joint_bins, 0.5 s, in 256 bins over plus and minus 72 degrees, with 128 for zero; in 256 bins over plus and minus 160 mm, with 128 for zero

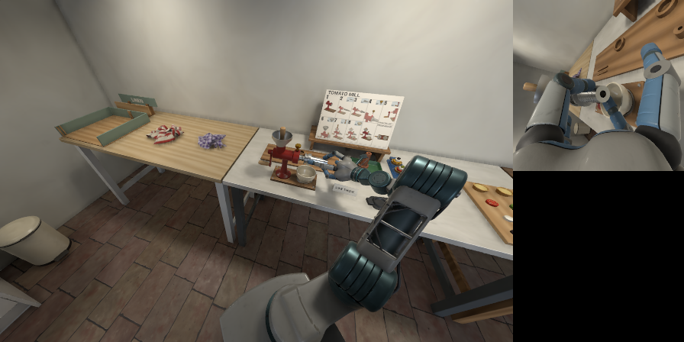R joints 90 -22 34 110 -67 -2 148, 500 -437 151, 95 10 -29, -31 29 -91, 23, tips 0 -21 156, 97 0 155, 0 21 156, -97 0 156. Torso joints 543. Base. Camera 18 130 673, 70 -29 -66, -39 -92 0

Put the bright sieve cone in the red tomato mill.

126 127 126 132 130 125 128 13 128 128 128 128 128 128 128 128 128 128 128 128 128 128 128 128
